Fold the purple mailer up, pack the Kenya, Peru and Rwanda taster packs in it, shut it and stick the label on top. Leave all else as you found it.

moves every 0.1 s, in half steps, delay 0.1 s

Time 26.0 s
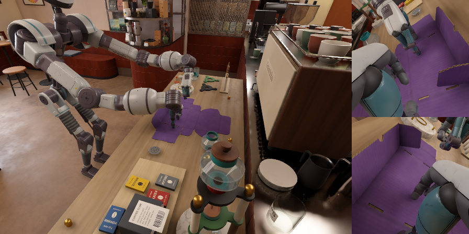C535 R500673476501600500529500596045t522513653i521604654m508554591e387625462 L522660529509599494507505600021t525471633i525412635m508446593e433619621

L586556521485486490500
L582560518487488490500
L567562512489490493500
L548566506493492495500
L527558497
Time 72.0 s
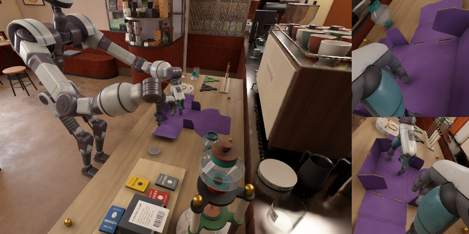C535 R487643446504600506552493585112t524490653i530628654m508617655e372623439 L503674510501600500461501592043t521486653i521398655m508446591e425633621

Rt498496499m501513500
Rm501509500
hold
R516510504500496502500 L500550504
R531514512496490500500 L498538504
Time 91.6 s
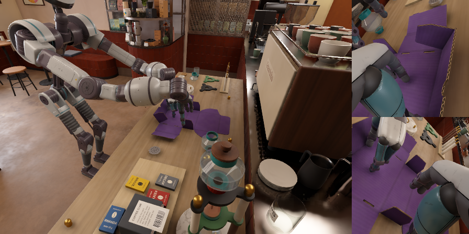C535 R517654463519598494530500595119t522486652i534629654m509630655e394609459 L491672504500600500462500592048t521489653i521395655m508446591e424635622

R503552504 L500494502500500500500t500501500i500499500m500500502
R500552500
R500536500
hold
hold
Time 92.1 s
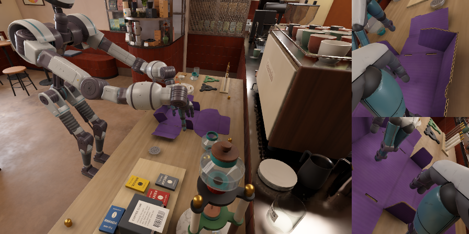C535 R518663463520598494530500595119t522486652i534629654m509630655e394611461 L492671504500600500462500592049t521489653i521394655m508446593e424635623

R500500500 L500500500
R500500500 L500500500
hold
hold
hold
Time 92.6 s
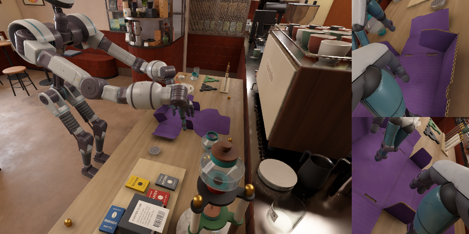C535 R518662463520598494530500596119t522486652i534629654m509630655e395610461 L492670504500600500462500592049t521490653i521394655m508446593e424635623

hold
hold
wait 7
R498512500 L498504500
R498522500 L498506500
R498520500
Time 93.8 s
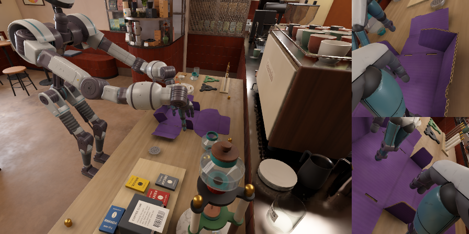C535 R517664463520598494530500596119t522486652i534629654m509630655e394611461 L491671504500600500462500592049t521490653i521394655m508446593e424635623

hold
R500502500
hold
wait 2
R500500500
R498498502 L498498502
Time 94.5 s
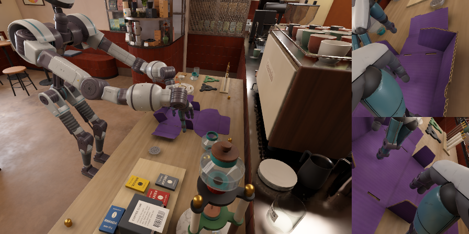C535 R517665463520598494530500596119t522486652i534629654m509630655e394611461 L491671504500600500462500592049t521490653i521394655m508446593e424635623

R496496501 L496496501
R494496501 L496494503
hold
hold
L500502500
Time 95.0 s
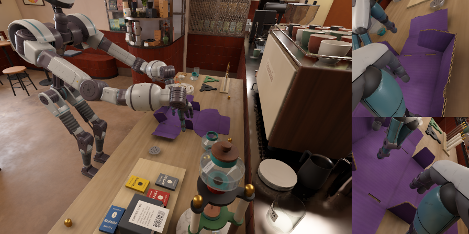C535 R517664464520598494530500596119t522486652i534629654m509630655e393613461 L491670504500600500462500592049t521490653i521394655m508446593e424635623

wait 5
Rt502511502i497500500
Rt503519503i497490502
Rt504537505i498480505
Rt503535502i502480504
Rt503535499i503479503
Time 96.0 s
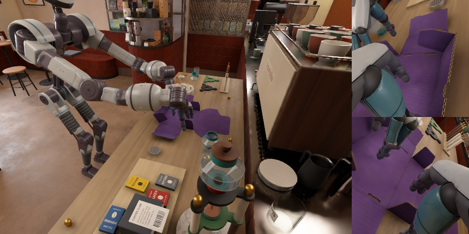C535 R517664464520598494530500596091t525512656i531617657m509630655e393613461 L491670504500600500462500592049t521490653i521394655m508446593e424635623

Rt504534495i502479501
Rt503526495i500479500
Ri499480499
Ri498480497
Ri498480496
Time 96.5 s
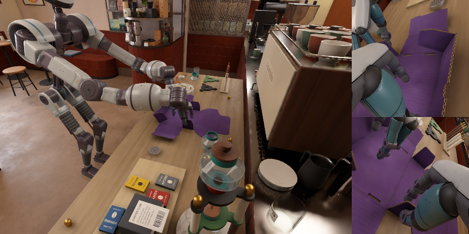C535 R517664464520598494530500596034t529553652i533585658m509630655e393613461 L491670504500600500462500592049t521490653i521394655m508446593e424635623

Ri498481495
Ri498483494
Rt499504498i498481493
Rt498498500i499489495
Rt498499501i499487494
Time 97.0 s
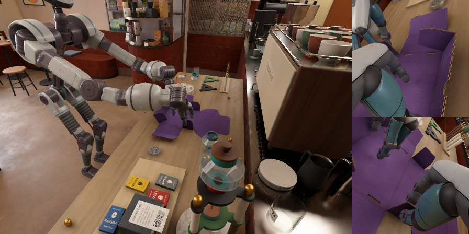C535 R517664464520598494530500596029t529549653i531568655m509630655e393613461 L491670504500600500462500592049t521490653i521394655m508446593e424635623

Rt498501501i499485493
Rt499506500i499482491
Rt500512498i498482491
Rt501519495i497483491
Rt502526490i494485491
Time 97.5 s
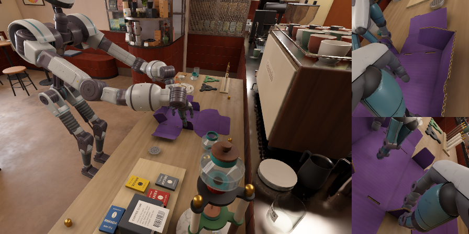C535 R517664464520598494530500595032t528542656i534559651m509630655e393613461 L491670504500600500462500592049t521490653i521394655m508446593e424635623

hold
hold
Rt500509497
Rt501515495
Rt502520493
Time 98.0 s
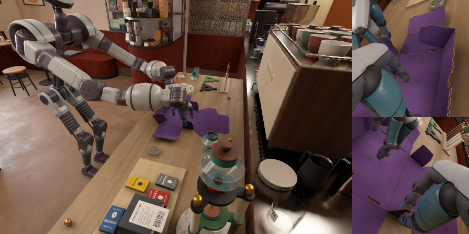C535 R517665464520598494530500595032t526542655i532559650m509630655e393613461 L491670504500600500462500592049t521490653i521394655m508446593e424635623

Rt503527490
Rt505532488
Rt505532488
R500498500
hold
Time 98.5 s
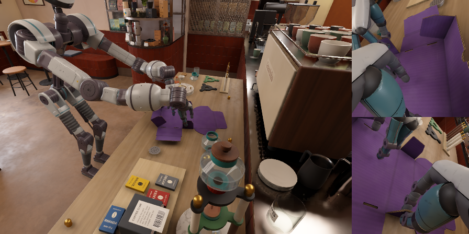C535 R517664464520598494530500595029t526545654i532561651m509630655e393613461 L491670504500600500462500592049t521490653i521394655m508446593e424635623

hold
hold
R491500495500498500500
R481500490500496502500
R474500485502494502500
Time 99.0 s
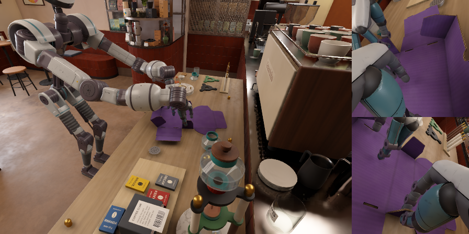C535 R515664463519598494529500596029t526545654i532561651m509630655e392614460 L491670504500600500462500592049t521490653i521394655m508446593e424635623

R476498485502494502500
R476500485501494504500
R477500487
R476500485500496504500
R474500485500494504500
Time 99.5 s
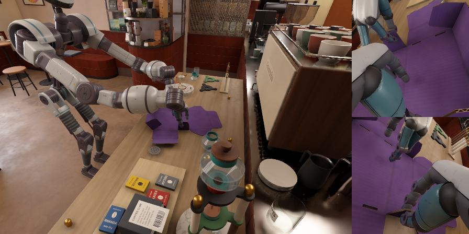C535 R509664459517598495525500597029t526546654i532561651m509630655e389616456 L491670504500600500462500592049t521490653i521394655m508446593e424635623

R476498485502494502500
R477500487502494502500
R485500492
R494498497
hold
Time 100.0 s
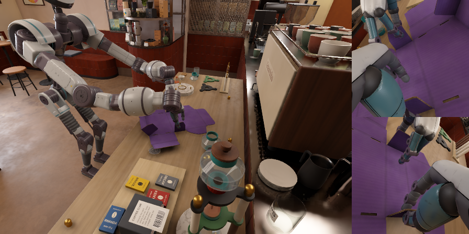C535 R504664456516599497521500598026t522549653i533562652m509630655e386618453 L491670504500600500462500592049t521490653i521394655m508446593e424635623

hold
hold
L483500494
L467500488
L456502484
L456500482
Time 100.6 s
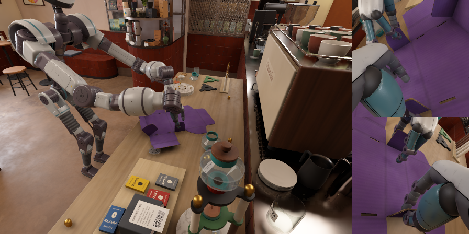C535 R504664457515599497521500598026t522549653i533562652m509630655e387618453 L487670503500600500462500592049t521490653i521394655m508446593e422637624

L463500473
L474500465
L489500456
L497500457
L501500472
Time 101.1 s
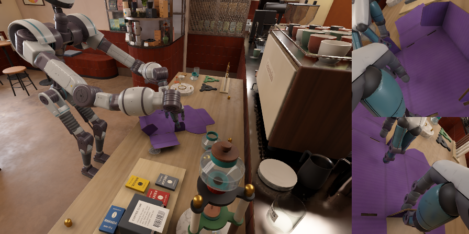C535 R504664457516599497521500598026t522549653i533562652m509630655e387618453 L480670495500600500462500592049t521490653i521394655m508446593e422638617

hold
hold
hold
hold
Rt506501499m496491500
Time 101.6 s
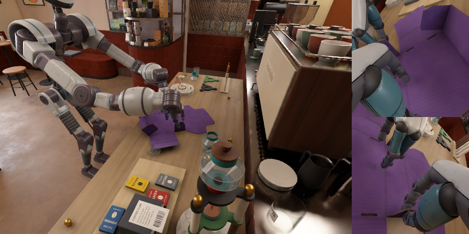C535 R504664457516599497521500598026t522549653i533562652m509630655e387618453 L480670492500600500462500592049t521490653i521394655m508446593e422638616

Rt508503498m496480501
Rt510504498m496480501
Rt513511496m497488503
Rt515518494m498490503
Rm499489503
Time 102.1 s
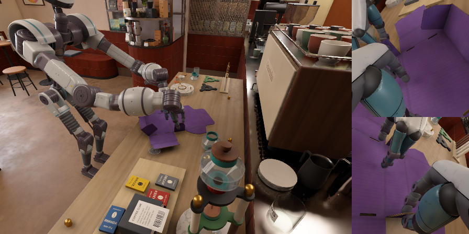C535 R504664456516599497521500598020t523543654i532558650m504610657e387618453 L480670492500600500462500592049t521490653i521394655m508446593e422638616

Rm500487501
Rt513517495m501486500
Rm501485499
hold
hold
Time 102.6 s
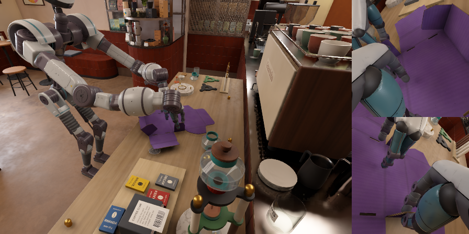C535 R504664456516599497521500598009t523544654i532559650m505589658e387618453 L480670492500600500462500592049t521490653i521394655m508446593e422638616

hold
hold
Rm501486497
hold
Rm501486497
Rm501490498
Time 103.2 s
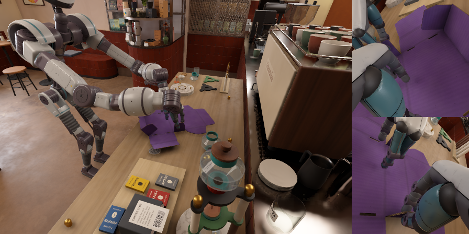C535 R504664457516599497521500598002t523544654i532559650m505575656e387618453 L480670492500600500462500592049t521490653i521394655m508446593e422638616

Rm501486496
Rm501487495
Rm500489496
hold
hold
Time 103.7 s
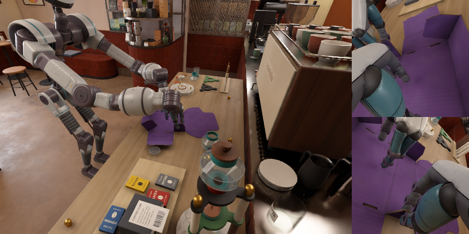C535 R504664457516599497521500598000t526543654i532559650m506565654e387618453 L480670492500600500462500592049t521490653i521394655m508446593e422638616

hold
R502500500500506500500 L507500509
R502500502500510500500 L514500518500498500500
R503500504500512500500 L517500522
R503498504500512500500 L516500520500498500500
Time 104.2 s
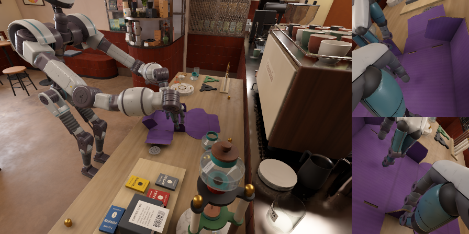C535 R505664457515599496526500597000t526543654i532559650m506565654e385619453 L482670495500600500461500592049t521490653i521394655m508446593e422638618

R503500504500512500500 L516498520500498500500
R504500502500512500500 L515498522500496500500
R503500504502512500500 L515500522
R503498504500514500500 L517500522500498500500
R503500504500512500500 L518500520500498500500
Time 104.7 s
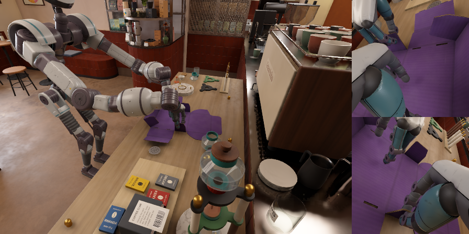C535 R505664458515599494536500593000t526543654i532559650m506565654e383622453 L486670501500600500459500591049t521490653i521394655m508446593e422637622

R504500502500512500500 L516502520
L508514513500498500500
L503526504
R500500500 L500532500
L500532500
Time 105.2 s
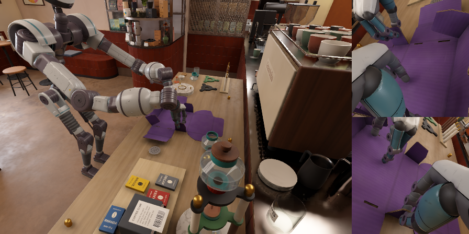C535 R506664458514599494541500591000t527543654i532559650m506564654e382624453 L488673503500600500458500591049t521490653i521395655m508446593e421638623

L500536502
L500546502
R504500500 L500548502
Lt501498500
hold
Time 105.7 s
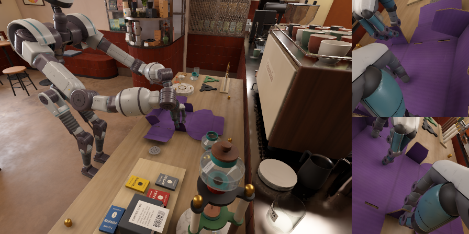C535 R505664458515599493541500591000t527542655i532559650m506564654e382624453 L488674503500600500458500591050t520491653i521395654m508446593e421638622

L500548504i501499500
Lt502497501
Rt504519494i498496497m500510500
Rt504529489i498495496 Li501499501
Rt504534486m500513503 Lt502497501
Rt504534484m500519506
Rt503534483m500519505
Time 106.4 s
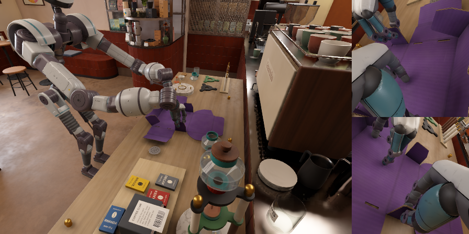C535 R505664459515599493541500591001t526549653i532566652m506576656e382624453 L488674503500600500458500591050t521490653i521395654m508446593e421638622

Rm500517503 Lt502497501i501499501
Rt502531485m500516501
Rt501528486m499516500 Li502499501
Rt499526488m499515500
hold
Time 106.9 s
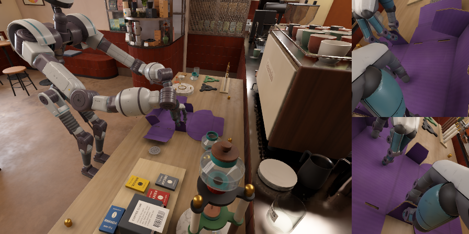C535 R505664459515599494541500591012t525555651i532571653m505604660e382624453 L488673503501600500458500591049t521490654i521395655m508446593e421638622

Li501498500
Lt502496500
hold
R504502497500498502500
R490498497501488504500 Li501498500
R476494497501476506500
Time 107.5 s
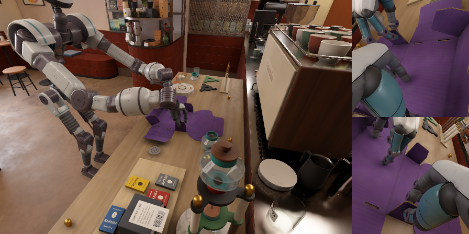C535 R504663459514599494539500592015t523555651i532571654m505610660e383623452 L489673503501600500458500591049t521490653i522394655m508446593e421638622

R464498502499478508500
R457504509493486507500
R454510514485494506500 Li499498500
R458520517479498505500
R466530516477500505500 Lt502495501
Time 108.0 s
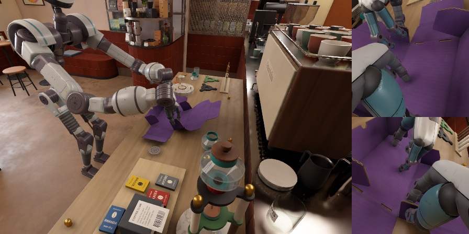C535 R494663460512598486530510595015t520557650i532575655m505610660e376628449 L488674503500600500458500591050t521490653i522395655m508446593e421638622

R472538513481502506500 Li499498500
R481544510485502506500 Li499498500
R487548506489500507500
R494550503491500505500 Lt504496500i499499500
R496552501491500505500
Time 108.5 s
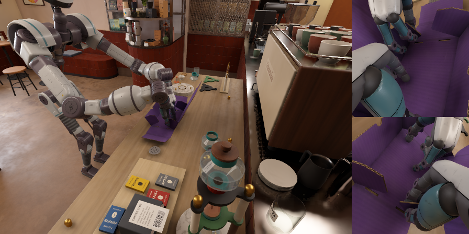C535 R488668462511596474532521592016t522557650i532575655m505610660e371633447 L488674503500600500458500591049t520489653i521394654m508446593e422638622

R498554502491500505500t497499500m500514497
R500552500491500505500t496497500
R500552498t496498500m502517498 Lt505497501
R500548498t499508497i499488495m503520499 Li499501501
Rt503518494i499493496m505520499
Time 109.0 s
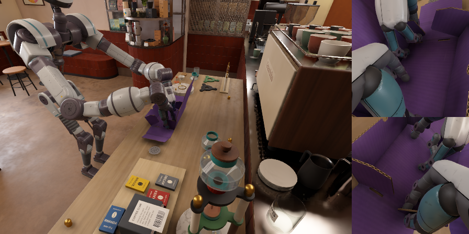C535 R487670463513595471533523592020t518546653i531563651m504610655e369636447 L488674503500600500459500591049t520489653i521393654m508446593e421638622

Rt505523492i498494496m507520499
Rm509520499 Lt506497501i500501500
hold
Rm500509502
Rm498510501 Lt507497501
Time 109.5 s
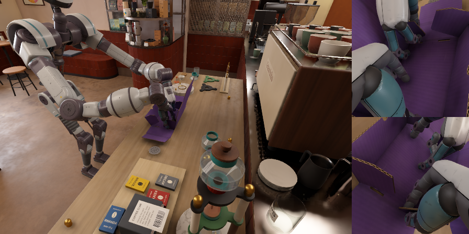C535 R487670463513595472534522591021t518549652i529566651m506615653e369636447 L488673503501600500459500591049t520489653i521394655m508446593e422638622

R502544500493496511500m496510501
Rm496512501 Lt507497500
Rm497514500 Lt507498500
R504542497m499515500
R500544496499500508500m501515500
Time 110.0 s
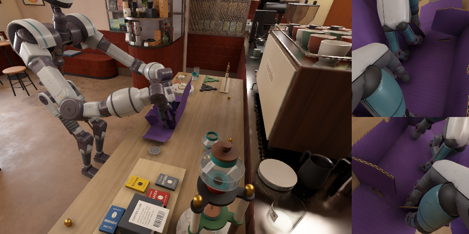C535 R487671463512595472532523592021t518550652i529567651m503614652e369636447 L488674503501600500459500591049t521489653i521394655m508446593e421638622

R497546496503502506500 Li500502500
R495548495507502505500 Lt507498501
R494548499505500505500
R496546500501498506500 Lt507497501i499502500
hold
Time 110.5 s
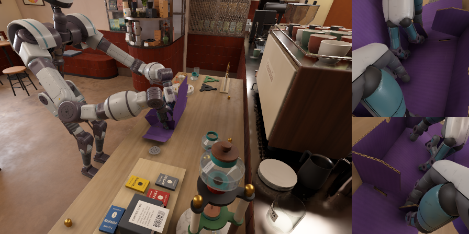C535 R486672462516597481534513593021t517551651i529568651m502618651e365639446 L488674503501600500459500591050t521490653i522395654m508446593e422638622

hold
hold
Lt508496500
hold
hold
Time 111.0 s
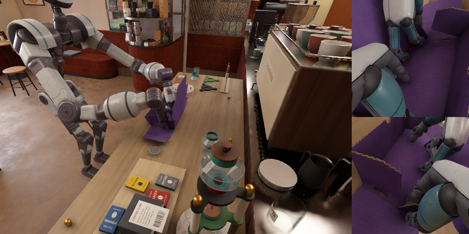C535 R486672462516597481534512593025t517551651i529568651m501626651e365639446 L488674503501600500459500591049t521490653i522394654m508446593e422638622

Lt508496501
Li499502501
L502544502t508497501
L502524502t508500501i499498501
L502500502t508501501i499497500e503496510
L504460500t505503501
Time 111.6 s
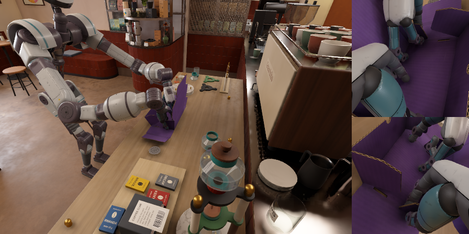C535 R486672462516597482533512594025t518551651i529568651m501627650e365639446 L488673504500600500459500591050t527489654i521393655m508446593e422638623

L506420499t499503500i500498500
L505400509498496502500t494503500
L505412527496490503500t494502499i501499500
L511440562491480507500t495501499
L515466593487470510500
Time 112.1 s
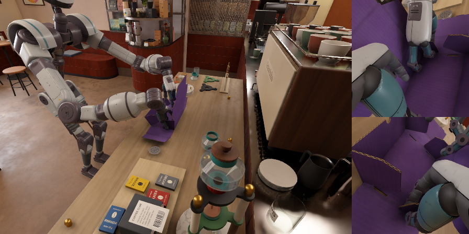C535 R486672462516597482533512594026t518551651i529568651m502627650e365639446 L488651509499600497452503588054t523493654i521391655m508446593e425632629

L516490613482464512500
L514496617482462512500
L510506616482460514500
L506512616482460516500e443518604
L498528615481460520500
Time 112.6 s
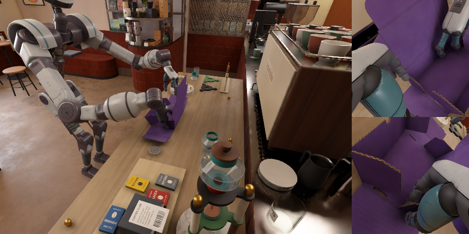C535 R486672462516597482533512594025t518551651i529568651m502627651e365639446 L490649537493598479425509566055t521493653i521391655m508446593e413637654

L492536614479460522500
L487544609479460524500
L487542603479460522500
L489538585484466518500
L492532566488476515500
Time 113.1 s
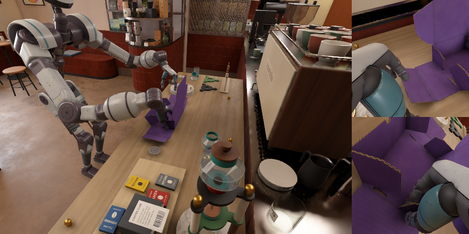C535 R486672462516597482533512594025t518551651i529568651m502627651e365639446 L485657565487589457406502533055t521493653i521391655m508446593e393642676

L498520534495488509500
hold
hold
hold
hold
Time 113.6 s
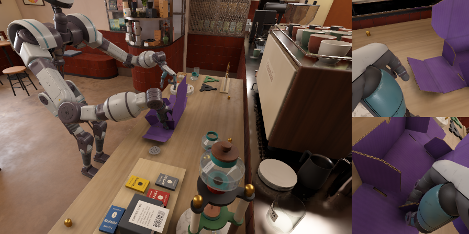C535 R486672462516597482533512594025t518551651i529568651m502627650e365639446 L485658568486588455405500530055t521493653i521391655m508446593e390642679

L506508499
L508510497
L508510497
hold
L504506499
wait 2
L504528499
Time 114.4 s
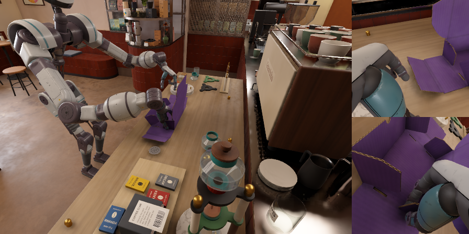C535 R486672462516597482533512594025t518551651i529568651m502627650e365639446 L485659568486588455405500530055t521493653i521391655m508446593e390642679

L504552499
L502574496
L503572490
L497554471
L490528450
